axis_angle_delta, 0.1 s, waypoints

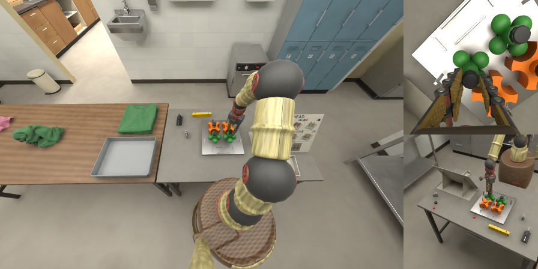R 478 -244 939, 0 1 -100, 86 51 0, 29. Base. Camera 42 162 1739, 51 -20 -84, -37 -93 0

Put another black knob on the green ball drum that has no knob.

position: 0.0 -0.1 -1.2; gripper: 2.1
base: 0.0 0.0 0.0
